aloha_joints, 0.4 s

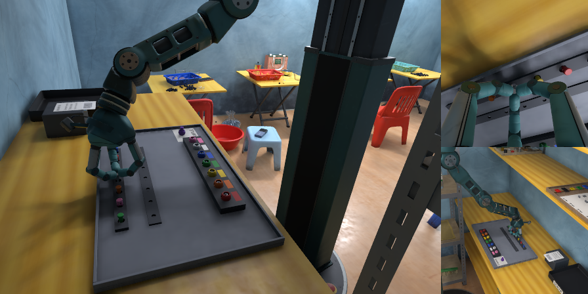R joints 9 30 34 37 -35 122, 561 -37 27, 0 -1 -100, -91 -41 0, 6, tips 0 -12 137, 10 6 137, -9 5 137. Torso joints 826. Base. Camera 671 536 394, -50 -74 -46, -84 54 5
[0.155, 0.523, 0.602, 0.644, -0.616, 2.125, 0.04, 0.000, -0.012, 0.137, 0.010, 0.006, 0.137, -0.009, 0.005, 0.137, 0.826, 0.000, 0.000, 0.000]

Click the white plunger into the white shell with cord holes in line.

[0.160, 0.417, 0.887, 0.533, -0.772, 2.262, 0.00, 0.000, 0.002, 0.126, -0.007, -0.004, 0.122, 0.008, -0.005, 0.121, 0.826, 0.000, 0.000, 0.000]
